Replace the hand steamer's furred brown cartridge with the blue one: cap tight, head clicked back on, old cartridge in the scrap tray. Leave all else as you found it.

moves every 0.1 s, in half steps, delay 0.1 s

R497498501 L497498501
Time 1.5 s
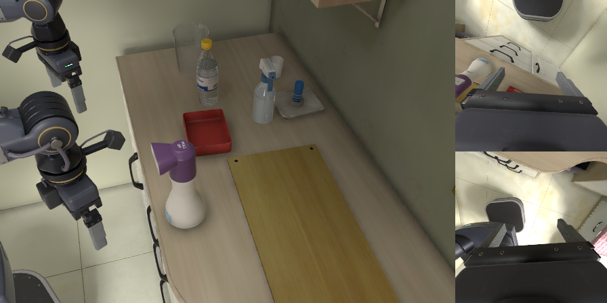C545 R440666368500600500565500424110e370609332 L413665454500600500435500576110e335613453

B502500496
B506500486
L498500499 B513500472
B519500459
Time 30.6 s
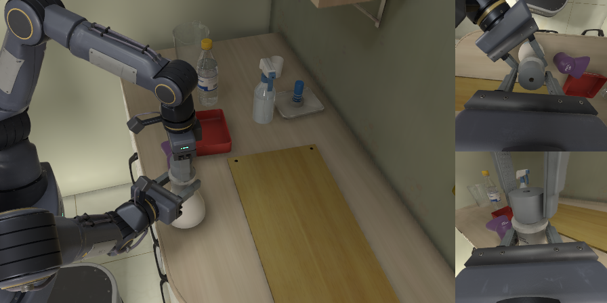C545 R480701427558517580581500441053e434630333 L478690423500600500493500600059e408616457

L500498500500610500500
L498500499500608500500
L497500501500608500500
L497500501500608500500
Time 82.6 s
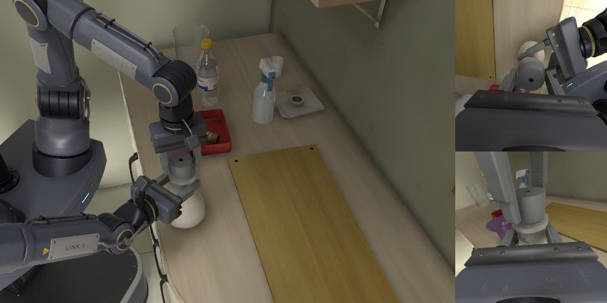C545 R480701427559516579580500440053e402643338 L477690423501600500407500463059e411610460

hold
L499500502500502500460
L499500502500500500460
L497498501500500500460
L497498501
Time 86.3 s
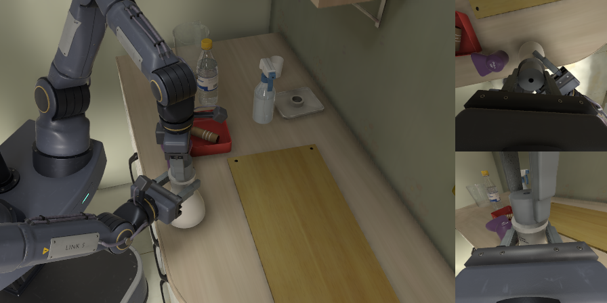C545 R480701427559516579580500440053e402642338 L477690423501600500489500401050e433613486

hold
L497498501
hold
L497498501498500499510
hold
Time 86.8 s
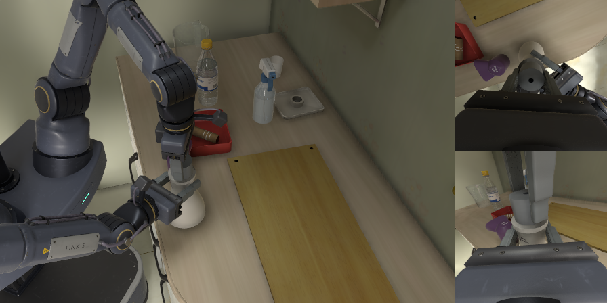C545 R480701427559516579580500440053e402643338 L477690423501600500486500401050e433614486

hold
hold
L499498502500492500500
L499500502500468500500
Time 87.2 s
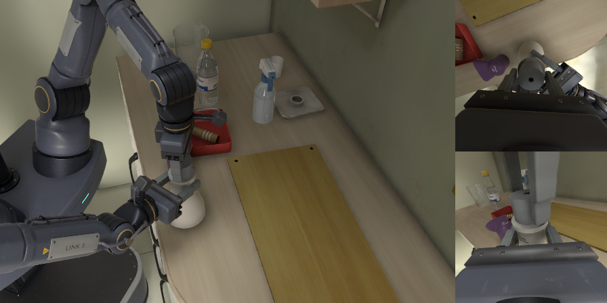C545 R480701427559516579580500440053e402643338 L477690423501600500488500401060e433613486

L500500500500442500500
L499498502500416500500
L497498501498398499500
L497498501498396499500
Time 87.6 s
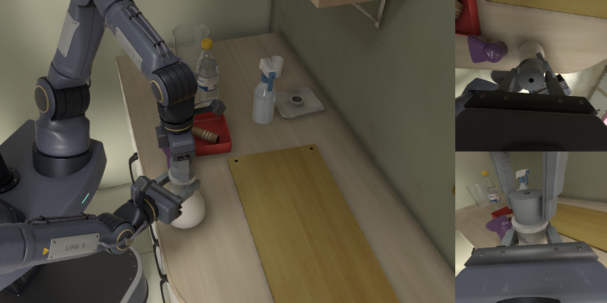C545 R480701427559516579580500440053e402643338 L477690423501600500545500410060e431613484

L499498502500396500500e486492484
L499498502499394502500
L497500501498394499500
L499500502500392500500
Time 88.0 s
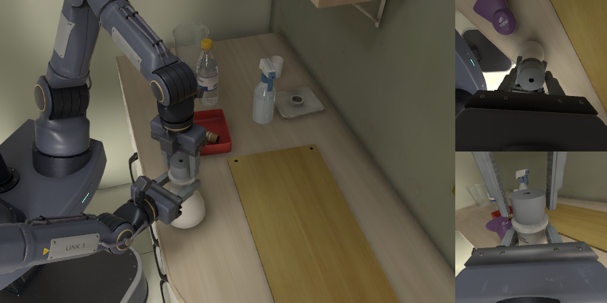C545 R480701427559516579580500440053e402642338 L477690423501600500595499469060e428611482

L497498501500394500500
L500498500500392500500
L497498501498392499500
L499500502498392499500
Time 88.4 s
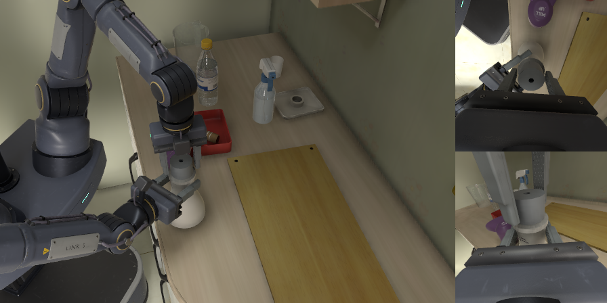C545 R480701427559516579580500440053e402643338 L477690423501600500589499546060e426610479

L499500502499392502500e483496480
L497498501499394502500
L497498501500394500500
L499498502500394500500
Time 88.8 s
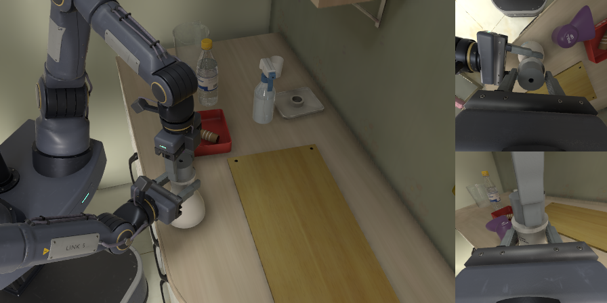C545 R480701427559516579580500440053e402643338 L477690423500600500528500596060e422609475

L499498502498394499500
L497498501498394499500
L497500501500392500500
L499500502500392500500
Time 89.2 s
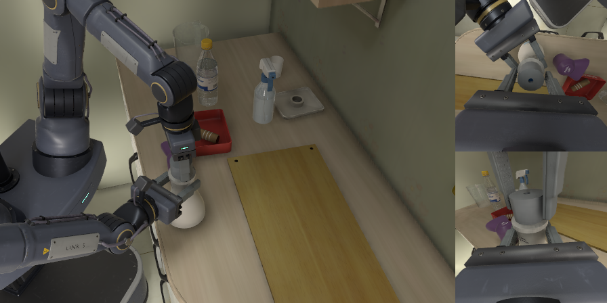C545 R480701427559516579580500440053e402643338 L477690423500600500452500588060e419609471

L499498502498392499500
L499498502498394499500e479502470
L499498502500392500500
L497500501500392500500
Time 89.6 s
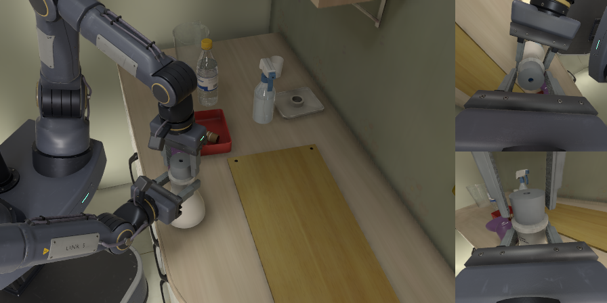C545 R480701427559516579580500440053e402643338 L477690423501600500404500526060e414609465

L497500501498400499500
L497500501498418499500
L499498502500442500500
L499498502500472500500
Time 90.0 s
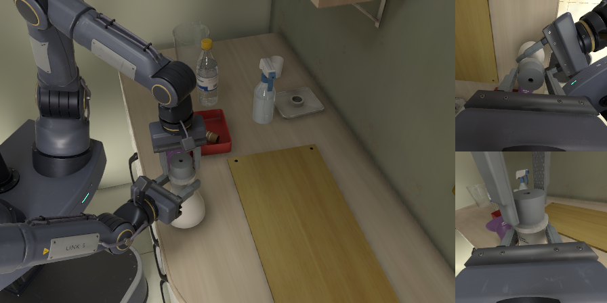C545 R480701427559516579580500440053e402643338 L477690423501600500406501466060e411610460

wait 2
L499498502500500500460
L499498502500500500460
L499500502500502500460
hold
